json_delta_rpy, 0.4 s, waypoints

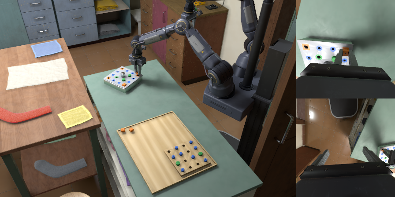R 446 -2 309, 0 0 -100, 0 100 0, 110. L 599 320 72, 0 0 -100, -100 -10 0, 19. Base. Camera -536 1451 1157, 52 -57 -64, -74 -67 -1

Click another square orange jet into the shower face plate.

{"right": {"position": {"x": 0.1, "y": -0.1, "z": -0.1}, "rotation": {"roll": 0.0, "pitch": -0.1, "yaw": 0.0}}, "left": {"position": {"x": 0.8, "y": 2.1, "z": 0.1}, "grip": 0.00}}
